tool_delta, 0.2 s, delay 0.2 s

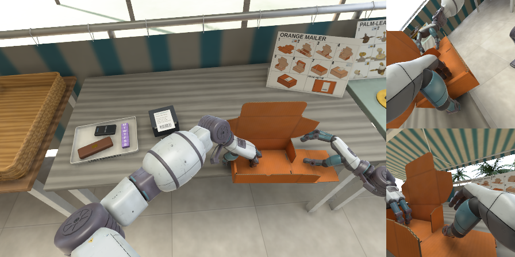R 424 753 480, -79 51 33, -6 -60 79, 64, tips 21 16 153, 30 100 155, 6 101 154. L 152 785 447, -3 99 11, -100 -3 1, 86, tips 21 -5 153, 30 -111 155, 6 -112 154. Base. Camera 1590, -3 78 63, 100 4 0

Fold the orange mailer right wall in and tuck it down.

R507493480492484472501t500500500i500500500m500500500 L501501509496500500502t500500500i501496500m500500500 B500500500
